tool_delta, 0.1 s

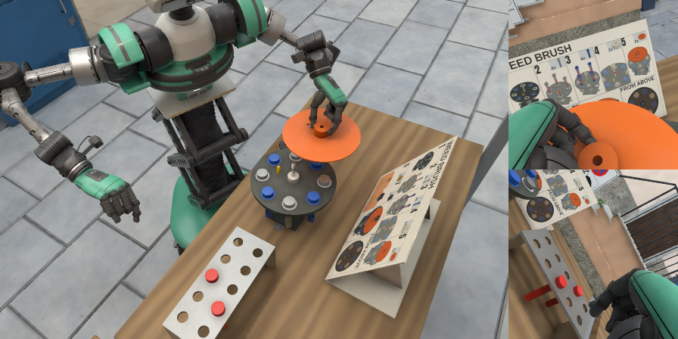R -341 714 483, 20 87 -45, 92 -32 -21, 27, tips 15 18 124, 15 76 125, 7 44 74, -10 40 66, -21 39 60. L 147 694 742, -27 89 -36, -81 -1 58, 21, tips 15 -22 125, 15 -71 125, 6 -45 62, -10 -43 56, -22 -42 51. Base. Camera 966, -4 76 65, 100 5 0

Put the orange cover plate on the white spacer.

R500500500500500500501t500500500i500501500m500500499r500500500l500500500 L550510524506500488485t503483496i501516496m500500500r500501500l501500500
